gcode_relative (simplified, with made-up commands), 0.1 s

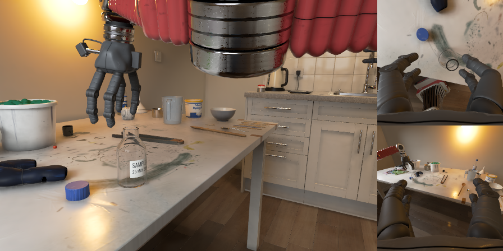R 494 -101 333, 40 91 -7, 92 -40 3, 126, tips 18 -74 147, 18 74 147, -18 74 147, -18 -74 147. L 418 714 179, 16 8 -98, 87 -47 10, 86, tips 18 51 146, 18 -51 146, -18 -51 146, -18 51 147. Camera -159 709 260, 95 -26 -19, -27 -96 1

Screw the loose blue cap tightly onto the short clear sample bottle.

T2 G91 G1 X-1.8 Y7.3 Z-4.1 A-1.4 B-0.1 C7.5 S86.5
